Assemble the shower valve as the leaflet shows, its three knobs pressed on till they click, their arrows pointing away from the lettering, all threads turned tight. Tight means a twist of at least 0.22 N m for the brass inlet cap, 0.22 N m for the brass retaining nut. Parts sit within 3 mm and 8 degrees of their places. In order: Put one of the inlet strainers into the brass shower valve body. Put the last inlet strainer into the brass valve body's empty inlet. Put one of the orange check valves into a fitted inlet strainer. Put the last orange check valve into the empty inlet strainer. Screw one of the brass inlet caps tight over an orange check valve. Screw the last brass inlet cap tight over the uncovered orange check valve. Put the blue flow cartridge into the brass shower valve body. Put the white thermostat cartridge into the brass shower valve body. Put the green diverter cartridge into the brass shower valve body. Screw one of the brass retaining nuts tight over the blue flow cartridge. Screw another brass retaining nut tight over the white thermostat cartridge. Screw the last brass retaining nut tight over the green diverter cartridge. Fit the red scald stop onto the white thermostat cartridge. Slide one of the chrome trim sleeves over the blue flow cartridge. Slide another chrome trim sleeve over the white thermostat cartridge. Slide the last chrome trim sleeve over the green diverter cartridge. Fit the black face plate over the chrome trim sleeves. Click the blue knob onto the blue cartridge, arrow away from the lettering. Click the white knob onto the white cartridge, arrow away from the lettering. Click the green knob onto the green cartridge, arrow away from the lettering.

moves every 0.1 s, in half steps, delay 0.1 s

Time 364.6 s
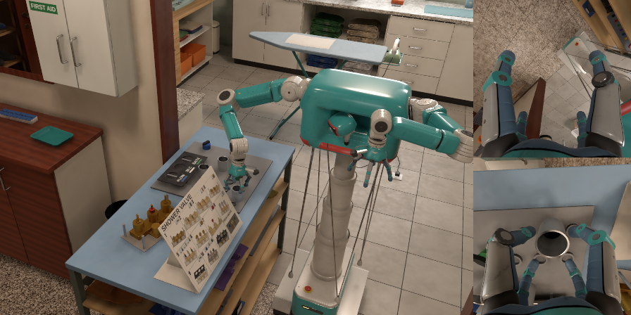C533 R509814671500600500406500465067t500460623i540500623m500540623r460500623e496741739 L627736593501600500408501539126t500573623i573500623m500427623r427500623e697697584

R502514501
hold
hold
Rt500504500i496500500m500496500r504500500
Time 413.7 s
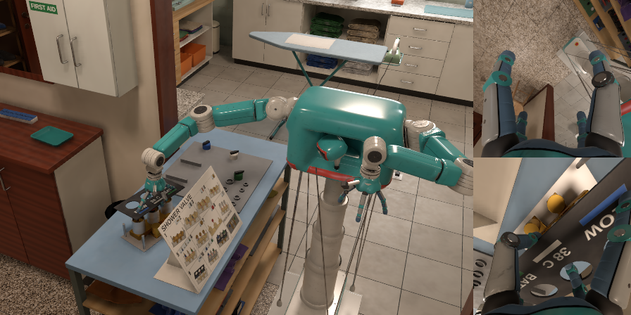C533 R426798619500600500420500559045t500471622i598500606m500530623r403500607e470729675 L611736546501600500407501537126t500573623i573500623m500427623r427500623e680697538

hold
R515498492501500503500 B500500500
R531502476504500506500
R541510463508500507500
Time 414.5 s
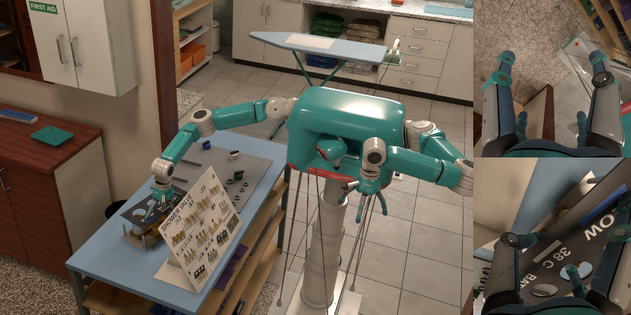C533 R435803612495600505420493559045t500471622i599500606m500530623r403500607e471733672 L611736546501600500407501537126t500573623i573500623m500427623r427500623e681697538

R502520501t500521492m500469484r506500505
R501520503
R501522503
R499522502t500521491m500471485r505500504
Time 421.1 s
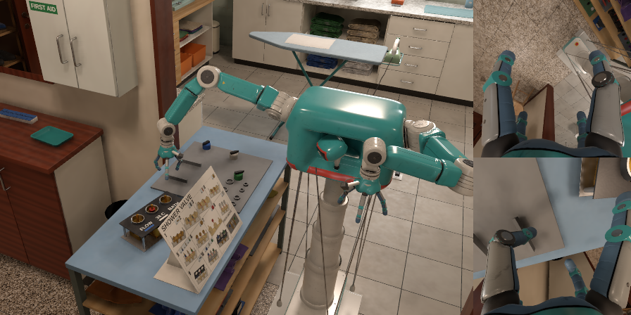C533 R430799683499600500400499493064t500462623i597500608m500539623r403500608e477692699 L611736546501600500407501537126t500573623i573500623m500427623r427500623e681697538

R501498503
hold
hold
Rt500498500i499500501m500501500r501500501
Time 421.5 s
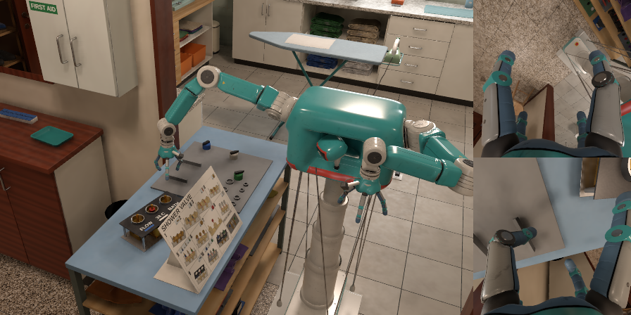C533 R430799683500600500400500493064t500462623i597500608m500539623r403500608e477692699 L611736546501600500407501537126t500573623i573500623m500427623r427500623e681697538

Rt500491502i494500505m500509502r506500505
Rt500481503i486500510m500521502r514500510
Rt500473501i480500513m500528501r520500513
Rt500476498i482500510m500525498r518500510
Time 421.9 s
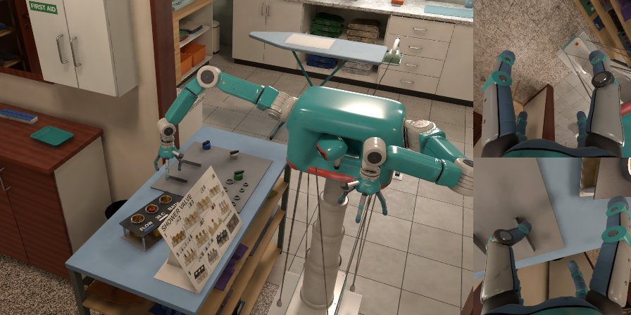C533 R430799683500600500400499493092t500447626i588500615m500553626r412500615e477692698 L611736546501600500407501537126t500573623i573500623m500427623r427500623e681697538

Rt500485497i488500506r512500506
hold
Rt500497499
Rt500499500
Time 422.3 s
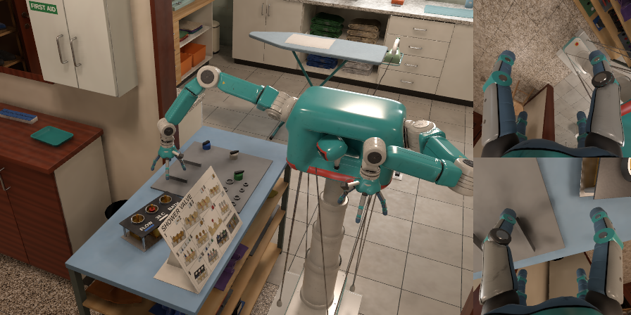C533 R430799683500600500400499493126t500427623i573500623m500572623r427500623e477692698 L611736546501600500407501537126t500573623i573500623m500427623r427500623e681697538

B498500500
B492500500
B483500500
B474500500
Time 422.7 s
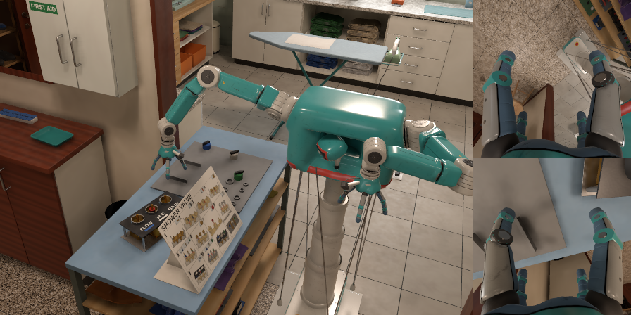C533 R431799686500600500400500493126t500427623i573500623m500573623r427500623e478692702 L612736548501600500407501537126t500573623i573500623m500427623r427500623e682697542

B465500500
B456500500
B449500500
B443500499
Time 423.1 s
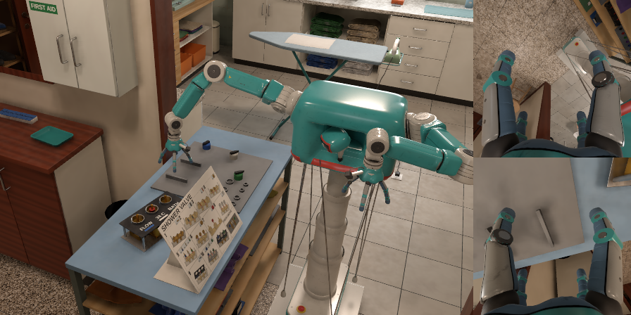C533 R437799700500600500400500493126t500427623i573500623m500573623r427500623e483692714 L618736563501600500407501537126t500573623i573500623m500427623r427500623e687697553

B437500499
B434500499
B431500499
B430500499
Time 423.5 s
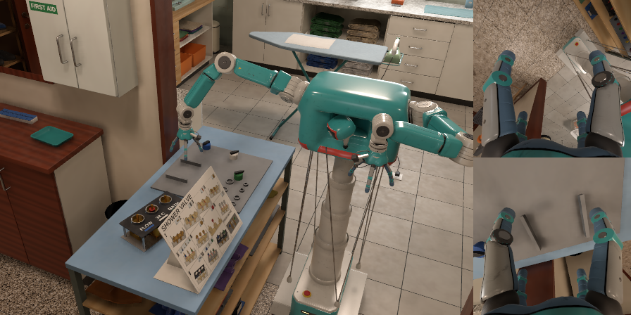C533 R448799726500600500400500493126t500427623i573500623m500573623r427500623e493692738 L628736589501600500407501537126t500573623i573500623m500427623r427500623e697697578

B432500499
B434500499
B437500499
B442500499
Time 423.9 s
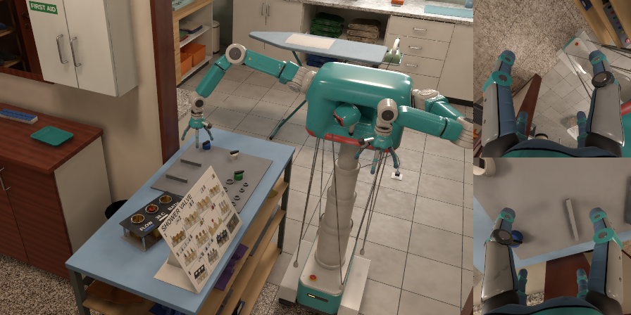C533 R460799756499600500400499493126t500427623i573500623m500573623r427500623e506692772 L640736619501600500407501537126t500573623i573500623m500427623r427500623e710697611

B448500499
B456501499
B464501499
B473501500
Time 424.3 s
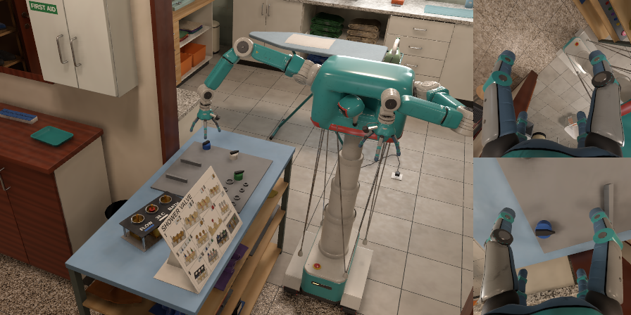C533 R467799774499600500400499493126t500427623i573500623m500573623r427500623e512692787 L647736636500600500407501537126t500573623i573500623m500427623r427500623e716697626

B482500501
B492500501
hold
hold
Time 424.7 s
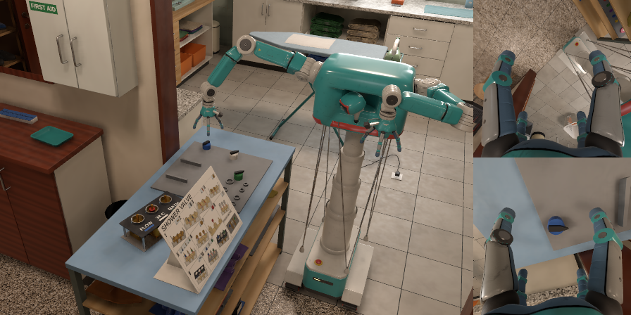C533 R469799779499600500400499493126t500427623i573500623m500573623r427500623e515692795 L649736642500600500407501537126t500573623i573500623m500427623r427500623e719697634

R496512499t500508500i491500500m500493500r508500500 B500500500
R495530503t500512500i487500500m500488500r513500500
R493550502t500511500i488500500m500489500r512500500
R492560498t500508500i488500500m500490500r511500500
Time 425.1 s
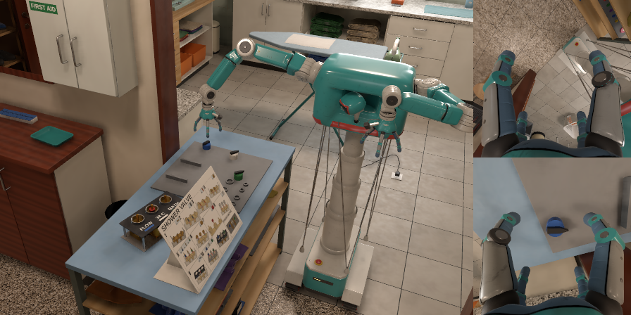C533 R468806779500600499400500493110t500438624i561500623m500562624r439500623e516701801 L649736642500600500407501537126t500573623i573500623m500427623r427500623e719697634

R496554494t500506500i488500500m500490500r512500500
R499538497t500505500i488500500m500489500r511500500
R501518503500500500500t500505500i488500500m500490500r511500500
Rt500507500i488500500m500489500r512500500
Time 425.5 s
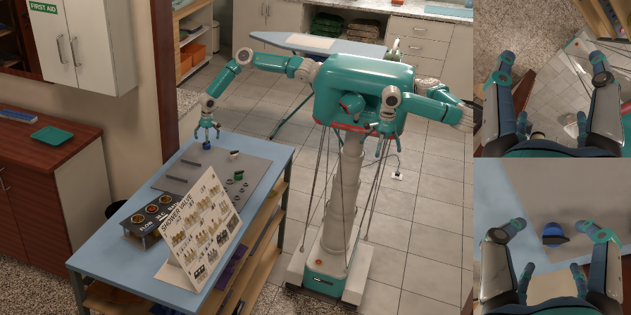C533 R467814778500600500400500493093t500445624i549500623m500551624r450500623e516712803 L649736642501600500407500537126t500573623i573500623m500427623r427500623e719697634

Rt500508500i488500500m500489500r512500500
Rt500509500i495500500m500489500r506500500
Rt500509500i495500500m500495500r505500500
Rt500509500m500495500r504500500
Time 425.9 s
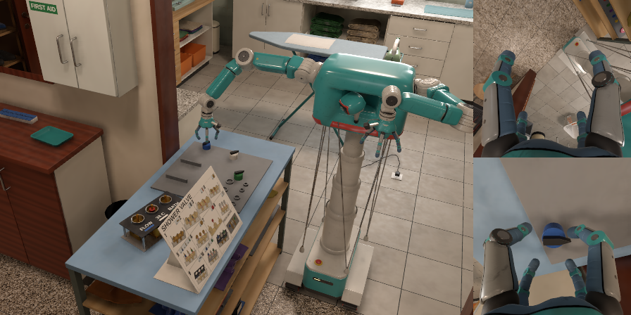C533 R467815778500600500400500493069t500456624i538500623m500538624r462500623e516712803 L649736641501600500407501537126t500573623i573500623m500427623r427500623e719697634

R499496502t500501499i496500499m500495499r504500499
Rt500509498i485500496m500483496r516500496
Rt500504499i496500499m500496499r504500499
Rt500513497i487500496m500487496r513500496
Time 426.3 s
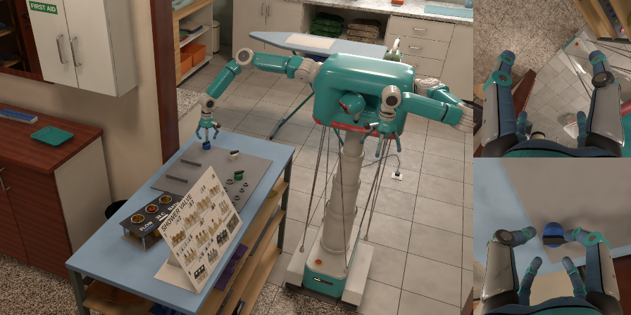C533 R467814779500600500400500493050t500464622i528500621m500528622r472500621e516712803 L649736641501600500407501537126t500573623i573500623m500427623r427500623e719697634

Rt500500501i507500502m500507502r493500502
Rt500498501i508500502m500508502r492500502
R498506499
R497520497
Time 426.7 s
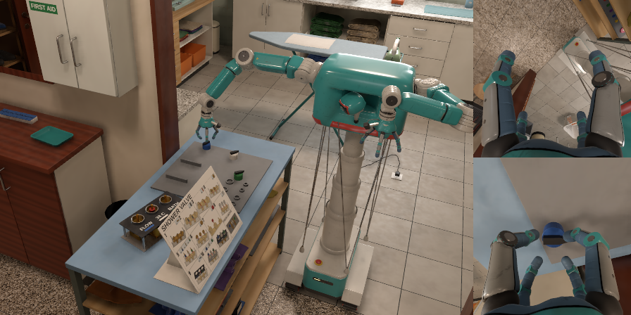C533 R467815778500600500400500493055t500465623i533500623m500533623r467500623e516713803 L649736642501600500407501537126t500573623i573500623m500427623r427500623e719697634

R496532499
R498538499
R502536501
R502530501
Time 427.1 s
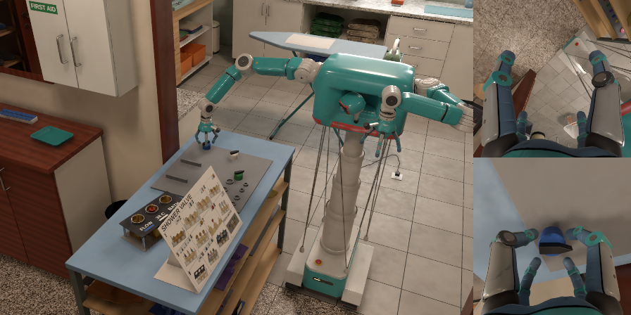C533 R466823778500600500400500493057t500465623i535500623m500535623r465500623e516722802 L649736642501600500407501537126t500573623i573500623m500427623r427500623e719697634

R499518502
R499506502502500501500
hold
hold
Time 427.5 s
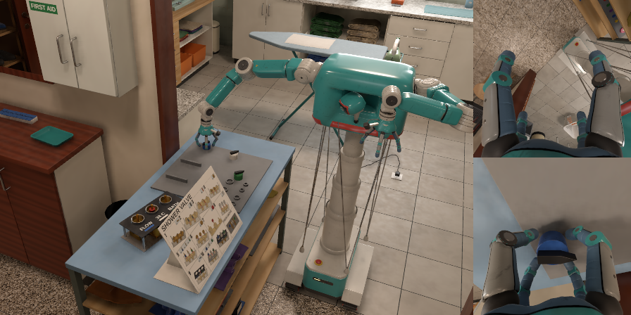C533 R466826778500600500400500493057t500465623i535500623m500535623r465500623e516725802 L649736642501600500407501537126t500573623i573500623m500427623r427500623e719697634

Rt500505500i496500500m500495500r505500500
hold
Rt500505500i496500500m500495500r505500500
Rt500505500i496500500m500494500r505500500
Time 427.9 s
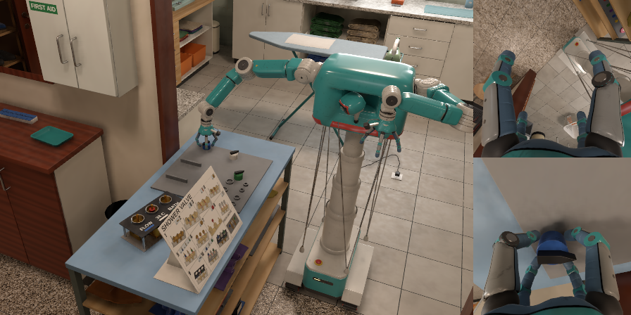C533 R466826778500600500400500493048t500470623i531500623m500531623r469500623e516724802 L649736642501600500407501537126t500573623i573500623m500427623r427500623e719697634

Rt500505500i496500500m500495500r505500500
Rt500505500i496500500m500494500r505500500
Rt500505500i496500500m500494500r505500500
Rt500499500i496500500m500499500r505500500
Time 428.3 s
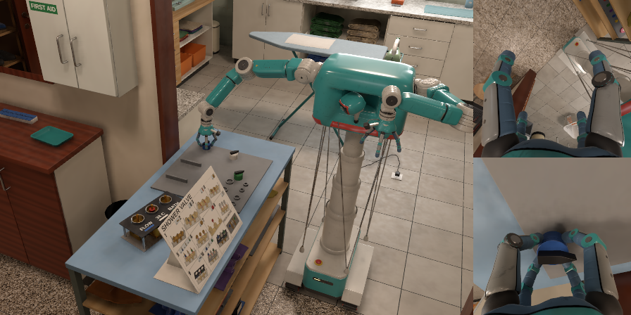C533 R466825778500600500400500493038t500474624i527500623m500526624r475500623e516724802 L649736642501600500407501537126t500573623i573500623m500427623r427500623e719697634

Rt500499500i501500500r502500500
Rt500510496i488500496m500486494r512500495
Rt500519492i476500489m500474487r523500488
Rt500524488i468500482m500467480r531500481
Rm500468481r530500482
Ri470500483
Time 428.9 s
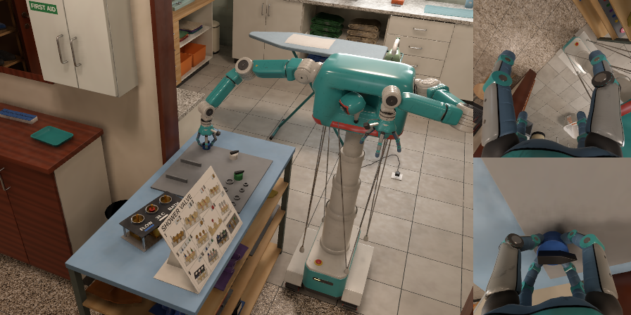C533 R466826778500600500400500493034t500476623i525500622m500524623r477500622e516724802 L649736642501600500407501537126t500573623i573500623m500427623r427500623e719697634

Rt500522489r529500483
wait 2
R499474496500504500500
R499452485500512500500
R493442449498540499500
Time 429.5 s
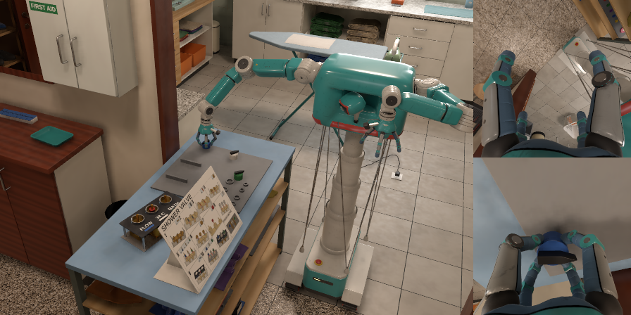C533 R466822777500600500400500495034t500476623i525500622m500524623r477500622e516723802 L649736642501600500407501537126t500573623i573500623m500427623r427500623e719697634

R490444415498570499500
R486446393500584500500
R485448388500588500500
R487448389498590499500
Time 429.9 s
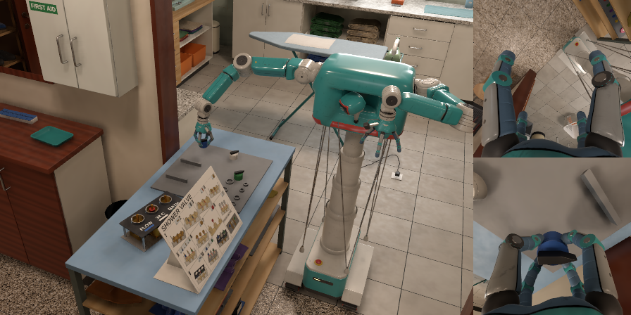C533 R464811758500600500410500545034t500476623i525500622m500524623r477500622e513717796 L649736641501600500407501537126t500573623i573500623m500427623r427500623e719697634

R487448391498590499500
R487450391500588500500
R487454397500584500500
R492464422499566502500
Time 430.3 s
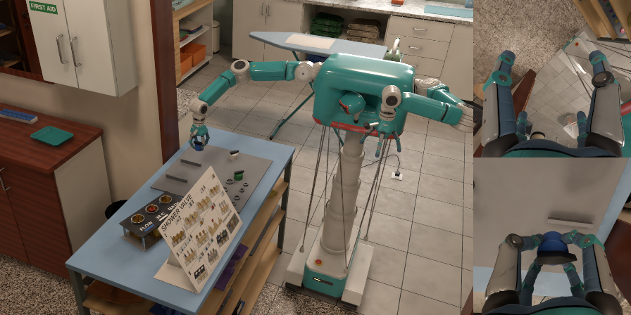C533 R460799732501600500463500593034t500476623i525500622m500524623r477500622e509722780 L649736641501600500407501537126t500573623i573500623m500427623r427500623e719697634

R496474448499544502500
R498484474500522500500
hold
hold
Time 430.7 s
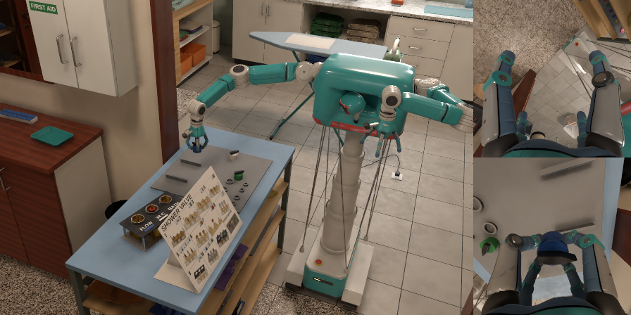C533 R459796724500600501483499599034t500476623i525500622m500524623r477500622e508723774 L649736642501600500407501537126t500573623i573500623m500427623r427500623e719697634

hold
hold
B504500500
B512500500
B520500500
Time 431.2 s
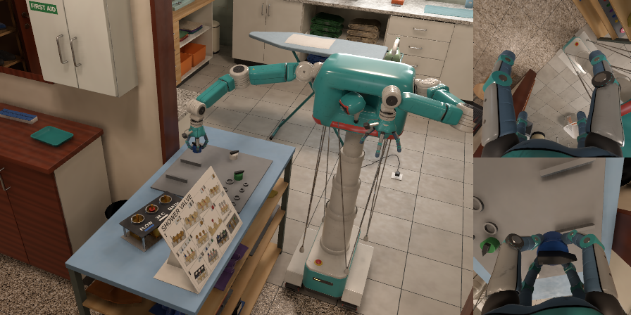C533 R459796723500600500483500599034t500476623i525500622m500524623r477500622e507723772 L649736641500600500407501537126t500573623i573500623m500427623r427500623e718697631

R499500496500500500500 B527500500
B535500500
B542500500
B548500500
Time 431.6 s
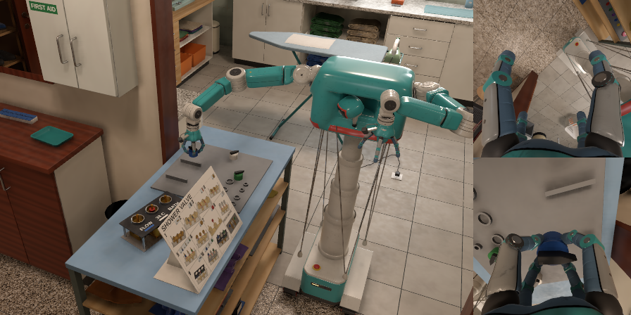C533 R454796711500600500483500599034t500476623i525500622m500524623r477500622e502723758 L643736628500600500407501537126t500573623i573500623m500427623r427500623e712697618

B555500500
B560500500
Rt500522488i470501483m500468482r529501484 B564500500
B567500500
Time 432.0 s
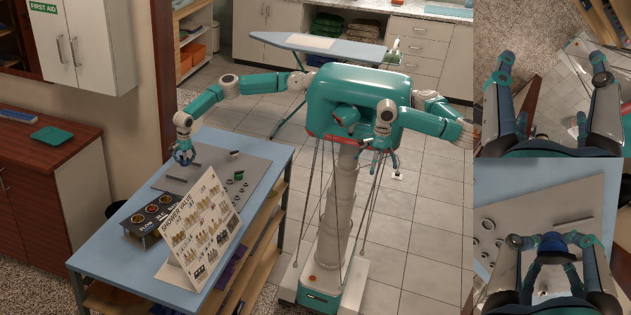C533 R445796688500600500483500599034t500476623i525500622m500524623r477500622e492723735 L634736605501600500407501537126t500573623i573500623m500427623r427500623e703697594

B570500500
B571500501
B571500501
B571500501
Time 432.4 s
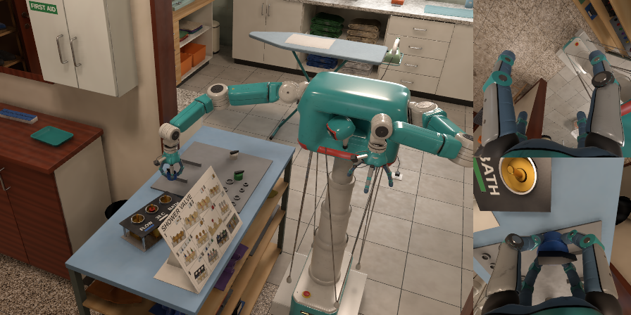C533 R433796660500600500483500599034t500476622i525500622m500524623r477500622e481723707 L623736577501600500407501537126t500573623i573500623m500427623r427500623e691697566

B569500501
B566500501
B562500501
Ri470501483r529501484 B558500501
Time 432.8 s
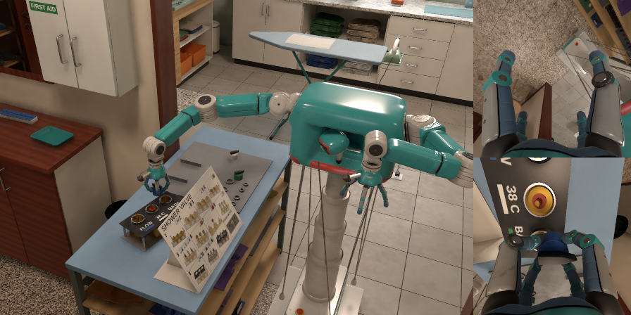C533 R422796633500600500483500599034t500476622i525500622m500524623r477500622e470723680 L612736550501600500407501537126t500573623i573500623m500427623r427500623e680697539

Ri470501483r528501484 B552500501
Ri470501483r528501484 B546500501
Ri470501483r528501484 B539500500
Ri470501483r528501484 B532500500
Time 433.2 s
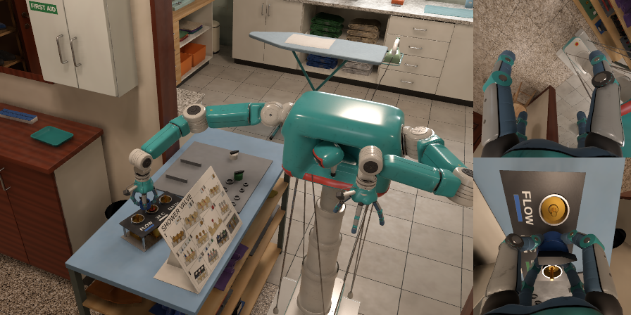C533 R414796612500600500483500599034t500476622i525500622m500524623r477500622e462723661 L604736530501600500407501537126t500573623i573500623m500427623r427500623e673697521

Ri470501483r528501484 B524500500
Ri470501483r528501484 B515500500
Ri470501483r528501484 B507500500
Ri470501483r528502484
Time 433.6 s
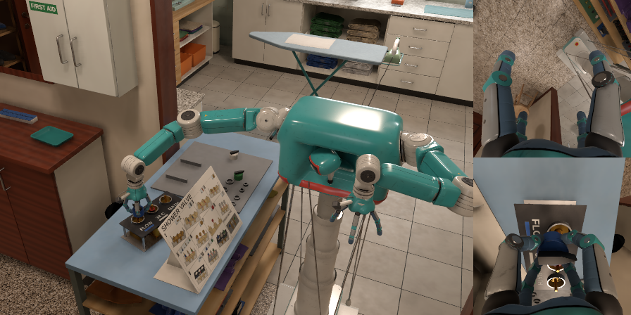C533 R411796604500600500483500598034t500476622i525500622m500524623r477500622e459723654 L600736521501600500407501537126t500573623i573500623m500427623r427500623e670697514

Ri470502483r528502484
Ri470502483r528502484
Ri470502483r528502484
Ri470502483r528502484
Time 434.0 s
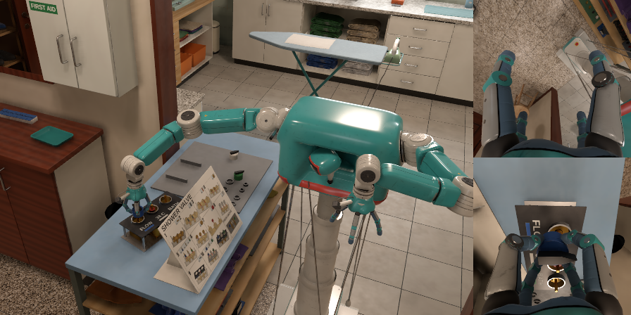C533 R411796604500600500483500598034t500476622i525500622m500524623r477500622e459723654 L600736522501600500407501537126t500573623i573500623m500427623r427500623e670697514

Ri470502483r528502484
Ri470502483r528502484
Ri470502483r528502484
Ri470502483r528502484
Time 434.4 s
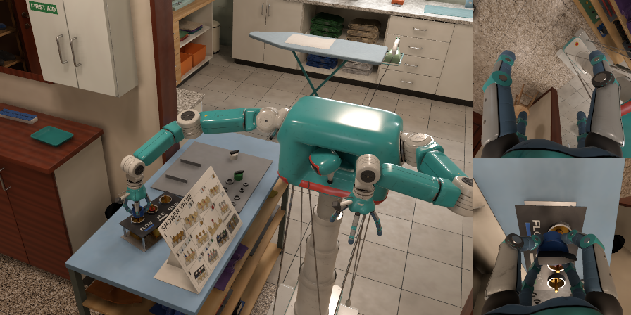C533 R411796604500600500483500598034t500476622i525500622m500524623r477500622e459723654 L600736522501600500407501537126t500573623i573500623m500427623r427500623e670697514

Ri470502483r528502484
R494498511500502500500i470502483r528502484
R487502521i470502482r528502484
R488508519502502501500i470502482m499468482r528502484
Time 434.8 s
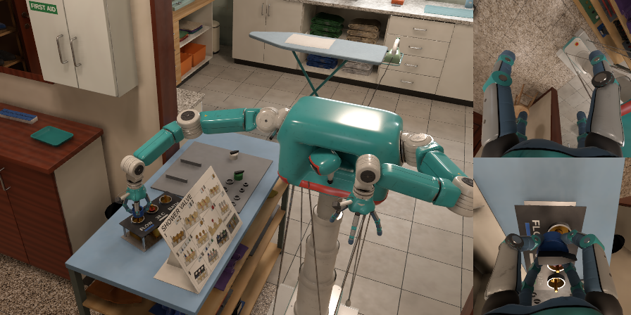C533 R410796605500600500483500599034t500476622i525500622m500524623r477500622e459724655 L600736522501600500407501537126t500573623i573500623m500427623r427500623e670697514

R494512511i470502483m499468482r528502484
R499516504i470502483m499468482r528502484
R501520503i470502483m499468482r528502484
R501522503i470502483m499468482r528502484
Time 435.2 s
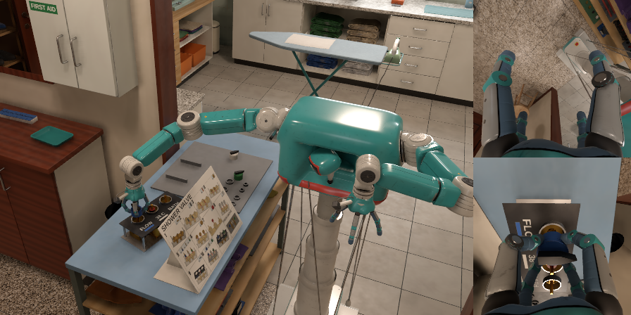C533 R408800607500600501484499599034t500476622i525500622m500524623r477500622e460726654 L600736522501600500407501537126t500573623i573500623m500427623r427500623e670697514

R499520502i470502483m499468482r528502484
R499512502i470502483m499468482r528502484
R501504503i470502483m499468482r528502484
Ri470502483m499468482r528502485
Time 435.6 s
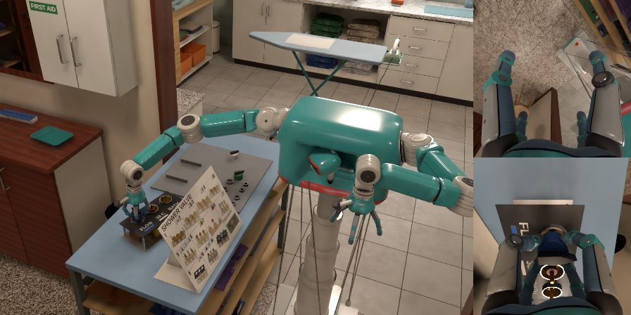C533 R408804607500600501484499599034t500476622i525500622m500524623r477500622e460728653 L600736522501600500407501537126t500573623i573500623m500427623r427500623e670697514

Ri470502483m499468482r528502485
Rt500524487i468502481m499466480r530502483
R500504500t500527484i464502476m499462475r535502478
R499516502t500528483i463502475m499462474r535502477
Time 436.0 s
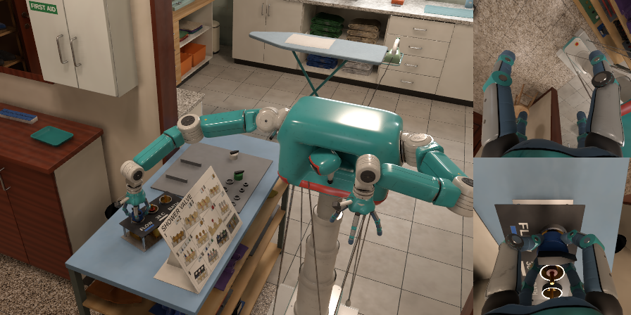C533 R408804607500600501484499599034t500476622i525500622m500524623r477500622e460728653 L600736522501600500407501537126t500573623i573500623m500427623r427500623e670697514

R501524503i463502475m499462474r535502477
R501532503i464502476m499462474r535502477
R501534503t500527484i464500477r536500475
hold
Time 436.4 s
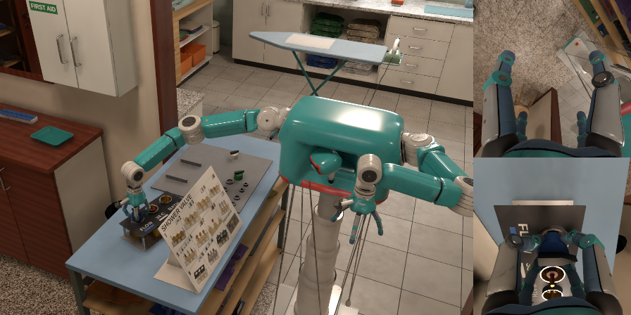C533 R409805607499600500484499599034t500477622i525500622m500524622r478500622e460729652 L601736522500600500407500537126t500573623i573500623m500427623r427500623e670697514

R499522502
R499510502
R499500502
R499490502
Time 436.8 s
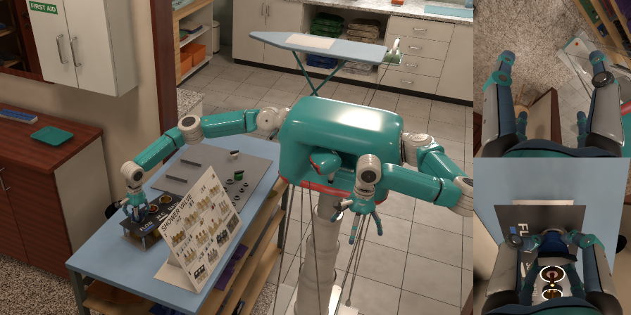C533 R409805607500600501484499599034t500477622i525500622m500524622r478500622e460729652 L601736522500600500407500537126t500573623i573500623m500427623r427500623e670697514

R499488502
R499488502
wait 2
Rt500517492i476500488m500474487r524500488
Rt500503499i495500499m500495499r505500499
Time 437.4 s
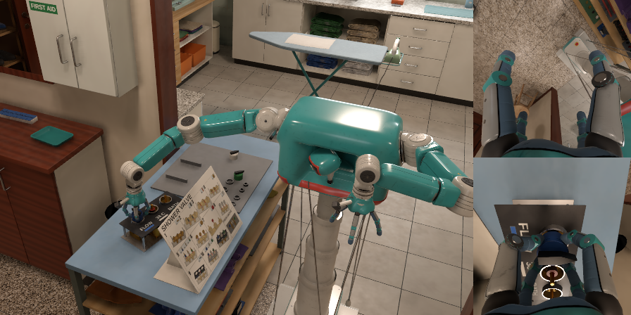C533 R409804607500600501484499599034t500476622i525500622m500524623r477500622e460728653 L600736522501600500407501537126t500573623i573500623m500427623r427500623e670697514

Rt500499500i501500500m500501500r499500500
Rt500498500i502500500m500502500r498500500
Rt500497499i503500499m500503499r498500499
Rt500495499i505500499m500506499r494500499
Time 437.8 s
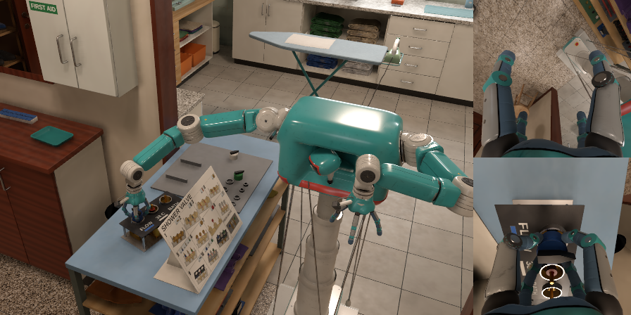C533 R408804607500600501484499599040t500473623i528500623m500527623r474500623e460728653 L600736522501600500407501537126t500573623i573500623m500427623r427500623e670697514

Rt500494500i506500500m500507499r493500499
Ri504500501m500505500r493500500
R502500501500494500500t500496501i504500501m500505501
R502496501500480500500
